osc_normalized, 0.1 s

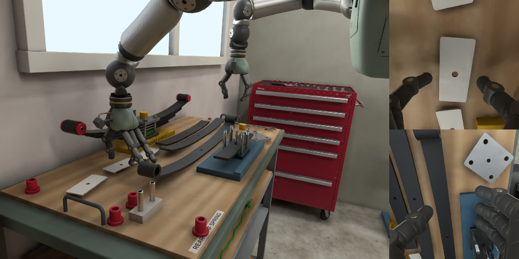R 488 -364 189, -1 -1 -100, -100 0 1, 54, tips 0 -37 145, 23 35 146, 0 35 147, -23 35 147. L 671 108 47, 0 1 -100, 99 -10 0, 57, tips 0 39 145, 23 -100 132, 0 -36 147, -23 -99 133. Base. Camera 176 723 343, 39 -88 -26, -91 -41 5

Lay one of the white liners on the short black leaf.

[0.000, 0.000, 0.000, 0.000, 0.000, 0.000, 0.14, 0.000, 0.000, 0.000, 0.000, 0.000, 0.000, 0.000, 0.000, 0.000, 0.000, 0.000, 0.000, -0.002, 0.002, -0.036, 0.000, 0.000, 0.000, 0.09, 0.000, 0.000, 0.000, 0.000, 0.000, 0.000, 0.000, 0.000, 0.000, 0.000, 0.000, 0.000, 0.000, 0.000, 0.000]
